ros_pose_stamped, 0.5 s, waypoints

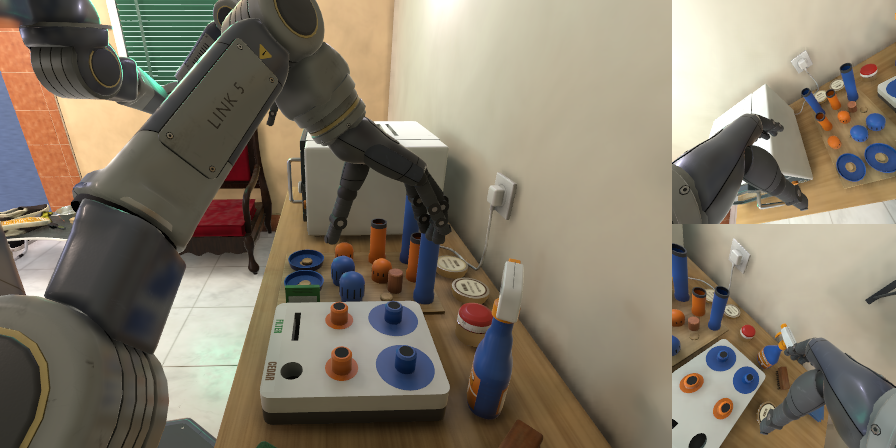R 514 -177 298, 0 0 -100, 100 0 0, 96, tips 15 -12 123, 21 106 124, 4 106 125, -13 107 122, -28 104 102. L 462 298 353, 0 0 -100, -100 0 0, 96, tips 15 12 123, 21 -106 124, 4 -106 125, -13 -107 122, -28 -104 102. Base. Camera 388 -544 488, 17 89 -43, 98 -19 0
right_pose: {position: {x: 0.5145, y: -0.1769, z: 0.2984}, orientation: {x: -0.707, y: -0.707, z: 0.000, w: 0.003}}
right_gripper: {position: 0.0960}
right_thumb: {thumb_x: 0.0149, thumb_y: -0.0120, thumb_z: 0.1231}
right_index: {index_x: 0.0211, index_y: 0.1056, index_z: 0.1242}
right_middle: {middle_x: 0.0039, middle_y: 0.1063, middle_z: 0.1253}
right_ring: {ring_x: -0.0126, ring_y: 0.1067, ring_z: 0.1216}
right_little: {little_x: -0.0282, little_y: 0.1043, little_z: 0.1022}
left_pose: {position: {x: 0.4624, y: 0.2983, z: 0.3532}, orientation: {x: -0.707, y: 0.707, z: 0.002, w: 0.000}}
left_gripper: {position: 0.0960}
left_thumb: {thumb_x: 0.0151, thumb_y: 0.0120, thumb_z: 0.1231}
left_index: {index_x: 0.0211, index_y: -0.1057, index_z: 0.1242}
left_middle: {middle_x: 0.0040, middle_y: -0.1062, middle_z: 0.1253}
left_ring: {ring_x: -0.0125, ring_y: -0.1069, ring_z: 0.1216}
left_little: {little_x: -0.0281, little_y: -0.1044, little_z: 0.1022}
base: {forward: 0.0000, left: 0.0000, turn_left: 0.000}

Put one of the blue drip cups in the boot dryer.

right_pose: {position: {x: 0.5126, y: -0.1724, z: 0.3001}, orientation: {x: -0.707, y: -0.707, z: 0.001, w: 0.000}}
left_pose: {position: {x: 0.4606, y: 0.3029, z: 0.3527}, orientation: {x: -0.707, y: 0.707, z: 0.000, w: -0.001}}
base: {forward: 0.0010, left: -0.0026, turn_left: 0.005}
